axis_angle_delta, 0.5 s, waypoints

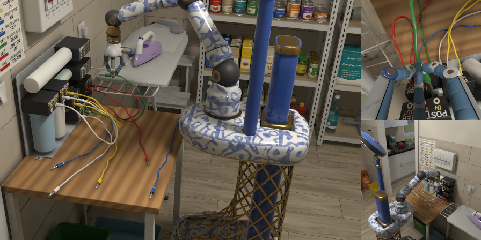R 561 -108 237, 3 0 -100, 72 70 2, 2, tips 0 -9 145, 9 6 145, -7 -1 142. Base. Camera -39 1747 1075, 14 -87 -48, -98 -18 4

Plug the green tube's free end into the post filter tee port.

position: 5.0 -3.6 -1.2; rotation: -0.04 -0.03 -1.00 8.9; gripper: 0.9; thumb: 0.0 1.7 -1.0; index: -2.3 -1.4 -1.7; middle: 1.9 -0.5 -1.2
